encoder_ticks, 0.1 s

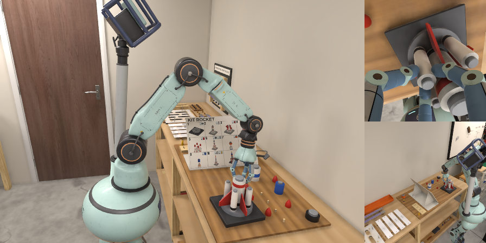R joints 8 25 104 -10 52 134, 447 -99 1003, -13 -14 -98, -69 -69 19, 20, tips 0 -18 146, 16 9 146, -16 9 146. Torso joints 310. Base. Camera -32 -922 1595, 23 91 -34, 97 -23 2
2134,2332,3232,1931,2645,3574,20,0,-18,146,16,9,146,-16,9,146,310,0,0,2048

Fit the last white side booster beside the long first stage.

2134,2337,3235,1930,2637,3577,6,0,-2,138,-3,-3,134,4,-2,134,310,0,0,2048
